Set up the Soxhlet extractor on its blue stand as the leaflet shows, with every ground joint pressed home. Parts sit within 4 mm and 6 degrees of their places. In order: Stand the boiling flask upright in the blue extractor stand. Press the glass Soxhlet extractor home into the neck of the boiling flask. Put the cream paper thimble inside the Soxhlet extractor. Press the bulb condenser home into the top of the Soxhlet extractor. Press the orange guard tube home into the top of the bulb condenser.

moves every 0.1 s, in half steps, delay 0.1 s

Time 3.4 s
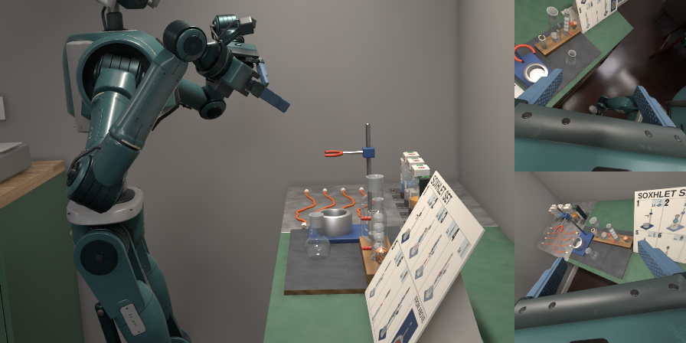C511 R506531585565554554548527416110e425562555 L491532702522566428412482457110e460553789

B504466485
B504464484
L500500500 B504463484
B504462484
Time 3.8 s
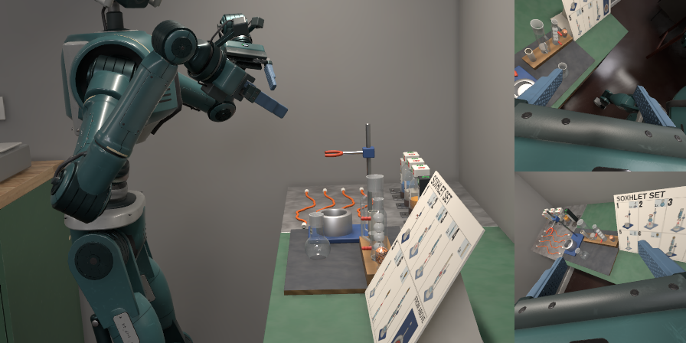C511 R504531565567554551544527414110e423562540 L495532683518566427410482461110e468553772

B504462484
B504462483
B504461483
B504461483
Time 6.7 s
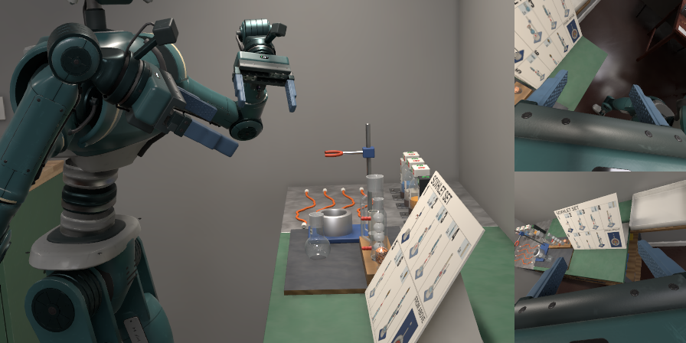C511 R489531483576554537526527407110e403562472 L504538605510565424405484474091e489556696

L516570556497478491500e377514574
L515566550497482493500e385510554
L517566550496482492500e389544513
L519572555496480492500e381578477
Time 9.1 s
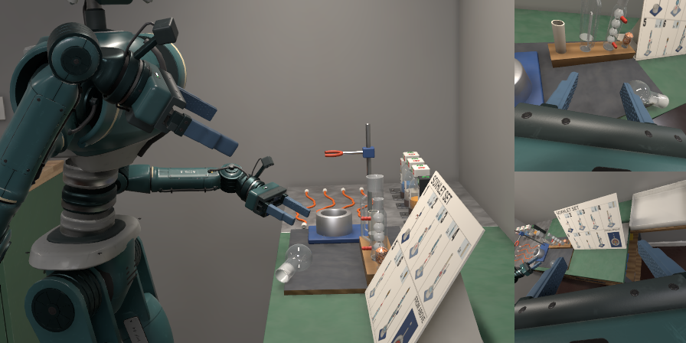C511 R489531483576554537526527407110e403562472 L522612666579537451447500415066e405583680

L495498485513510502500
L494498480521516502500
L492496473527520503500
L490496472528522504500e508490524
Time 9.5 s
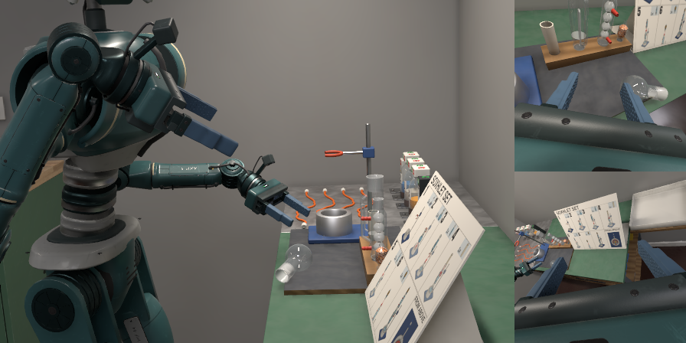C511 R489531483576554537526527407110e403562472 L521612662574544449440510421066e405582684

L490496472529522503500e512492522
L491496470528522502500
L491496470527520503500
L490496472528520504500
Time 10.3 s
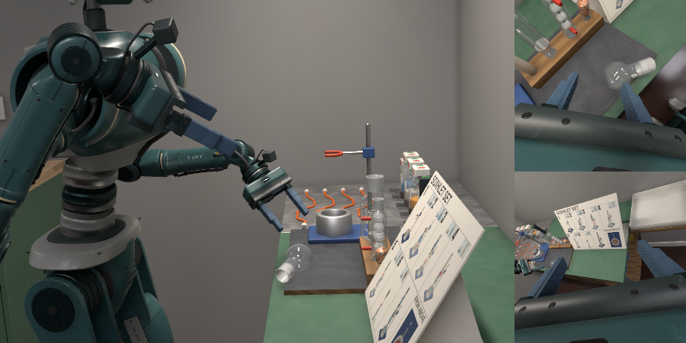C511 R489531483576554537526527407110e403562472 L517610649555570454418535454066e413578694

L492502473528520502500
L492504473528520504500
L490506475528522504500
L490508475529522503500
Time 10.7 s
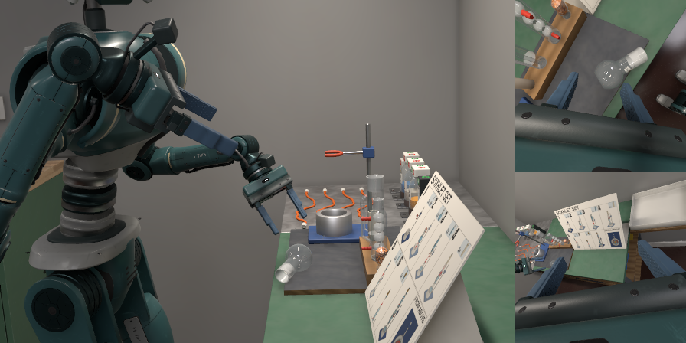C511 R489531483576554537526527407110e403562472 L515611644547580463412541476066e421579697

L490510475529522503500
L490512475527522503500
L490514475527520503500
L490514475529520503500
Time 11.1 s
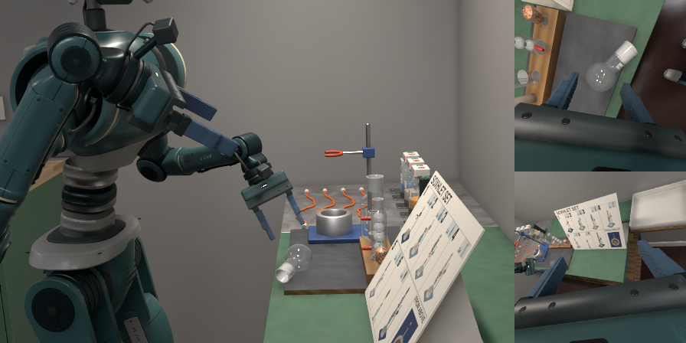C511 R489531483576554537526527407110e403562472 L513614638540588474409542500066e431580698

L492514476529522503500
L492516476528522504500
L492516476528520504500
L493516474527520503500e549510477
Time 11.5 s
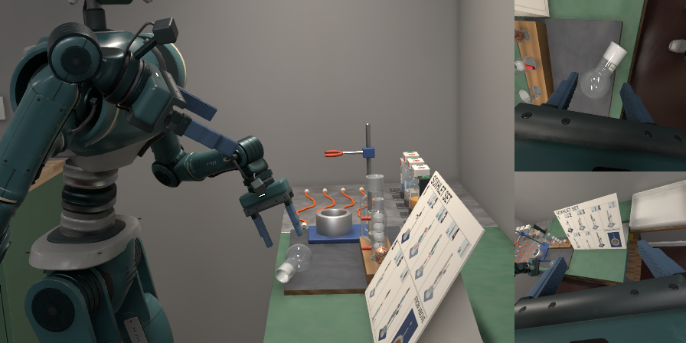C511 R489531483576554537526527407110e403562472 L511617633535593489410537524066e441583694

L493514474527522503500e566496491
L492514476527522503500e583482502
L493514478527520503500e582478499
L494510484521514502500e562484493
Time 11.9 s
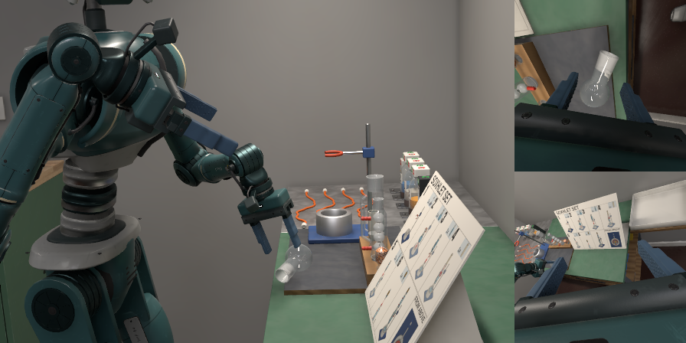C511 R489531483576554537526527407110e403562472 L509620627533594503415528545066e455583692

L495506489513510502500e540490490
L498504496e518496495
L499502497502502501500e506498499
hold
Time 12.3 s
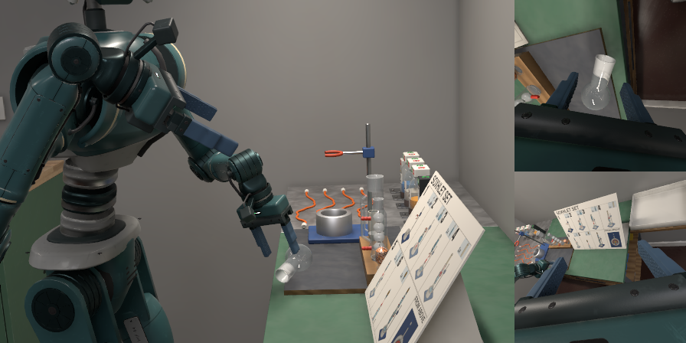C511 R489531483576554537526527407110e403562472 L509622626532594510418523552066e465580690

hold
L503520499500500500488e502496504
L503540499e509492508
L506546502e511490509
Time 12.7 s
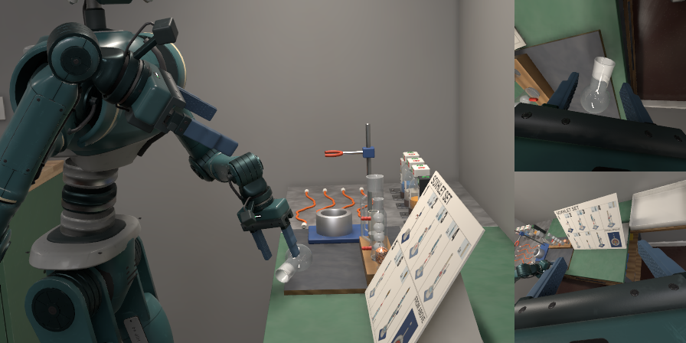C511 R489531483576553537526527407110e403562473 L509625625532594510418522553060e465580690

L509542504e510492507
L509536504e507494504
L509532504e505496503
L506518502e503496502
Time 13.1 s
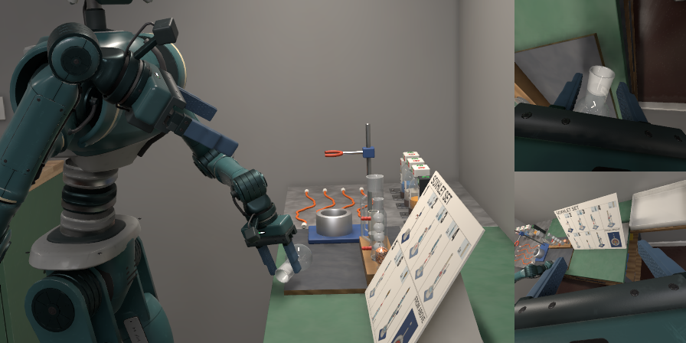C511 R489531483576554537526527407110e403562472 L511634626532594510418522552054e467578691

L502506501
hold
L500500500498500499460
L500500500498500499460
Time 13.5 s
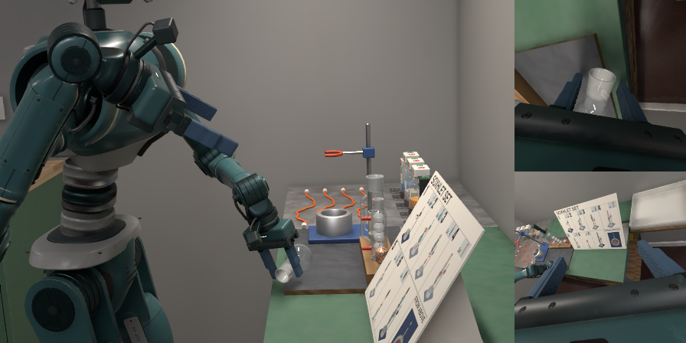C511 R489531483576554537526527407110e403562473 L512635626533594510418523552054e468578691

L500500500500500500460
L500500500500500500460
hold
hold
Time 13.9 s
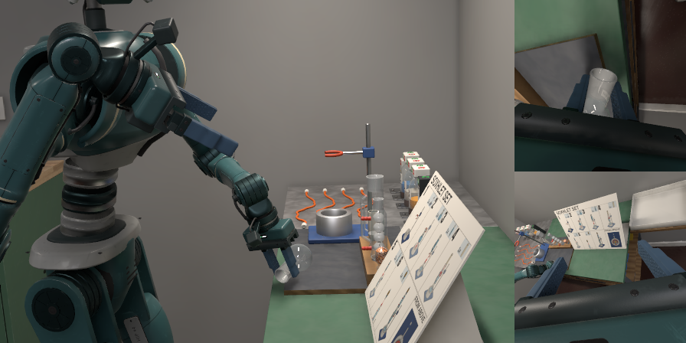C511 R489531483576554537526527407110e403562473 L512635626533594510418523552033e468578691

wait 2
L501478498493498503500
L503458499484496506500
L506456502477496506500
L506462502473496508500
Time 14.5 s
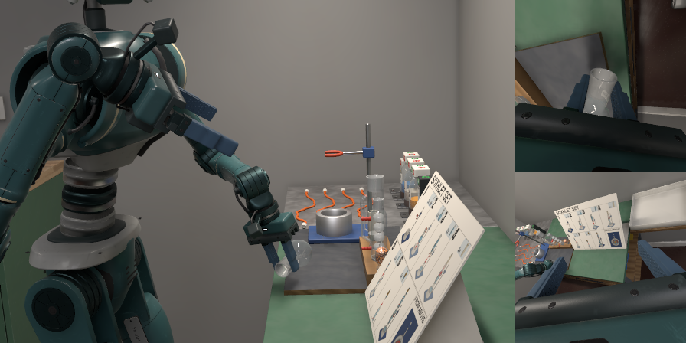C511 R489531483576554537526527407110e403562473 L512631626531595505417524550033e468576694

L508470503469494511500
L511480502466492509500
L508482503466494509500
L508482503465494510500
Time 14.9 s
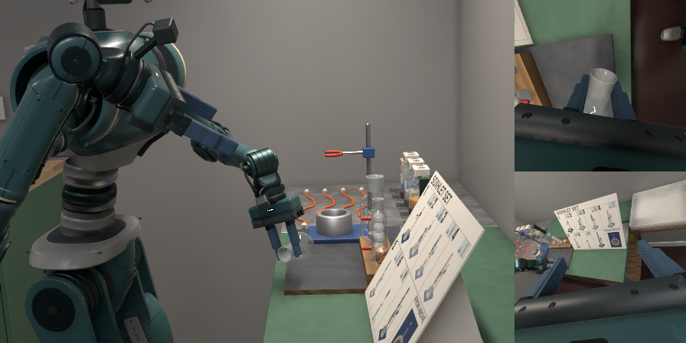C511 R489531483576554537526527407110e403562473 L514624626525595483413529540033e465569703

L509480504465492510500
L509482504465494510500
L509482504465494510500
L509482504465494510500
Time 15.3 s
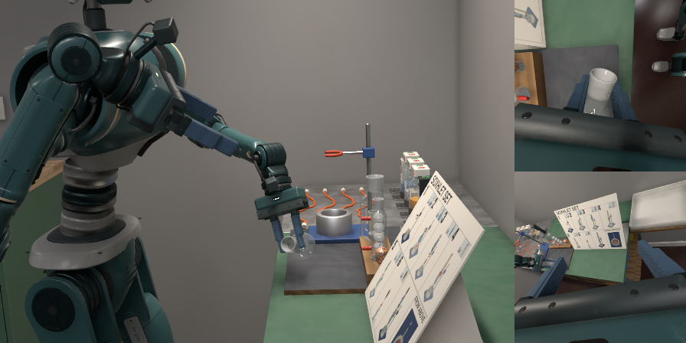C511 R489531483576553537526527407110e403562473 L515620627519589459409531527033e461561710

L509484504465492510500
L509486504465492510500
L508488506466494511500
L508488506466494511500
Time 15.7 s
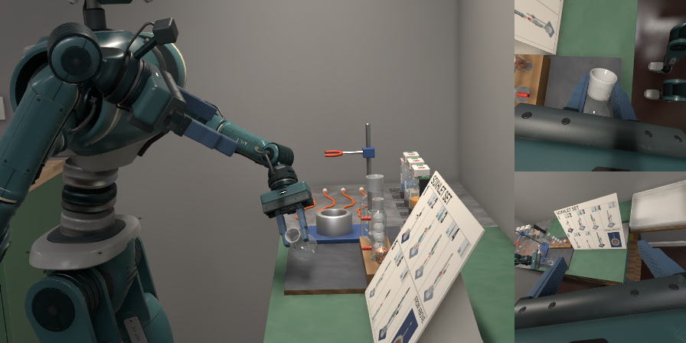C511 R489531483576553537526527407110e403562473 L518616628515576437406530514033e458556715

L509490504465492510500
L511490505463492509500
L511492505465494510500e476536486
L509494504465494510500
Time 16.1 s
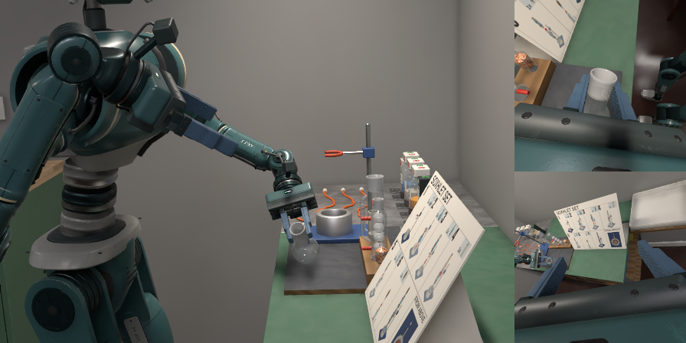C511 R489531483576554537526527407110e403562473 L520614630514558420403525501033e454558715

L509496504465492510500
L510494507465492510500
L510494507465494510500
L512494508466494509500
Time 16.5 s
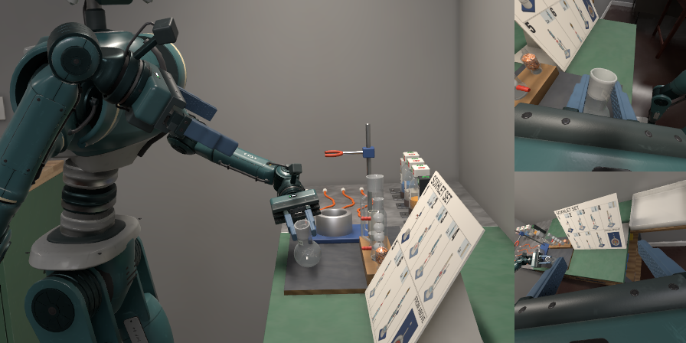C511 R489531483576554537526527407110e403562472 L522613631514536408402516491033e449567710

L512494508467494510500
L510494507467494510500
L508496506474494507500
L507498504482496505500
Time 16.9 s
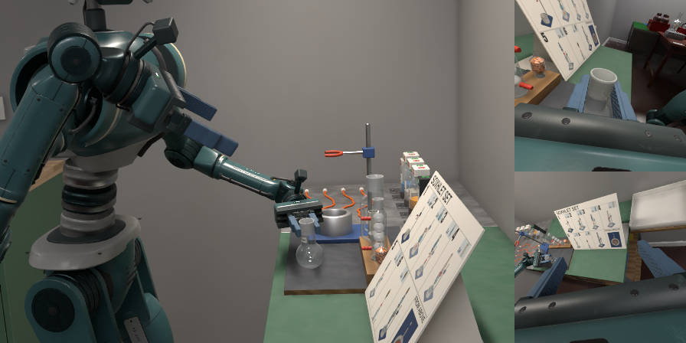C511 R489531483576554537526527407110e403562472 L525611633517512402401505484033e448575703

hold
hold
hold
L500508500
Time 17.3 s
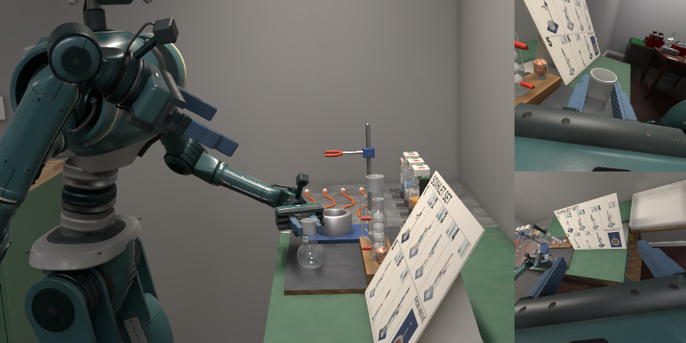C511 R489531483576554537526527407110e403562472 L526611633518504402402502482033e448577701

L500516500
L498520499
L498518499500500500537
L500512500
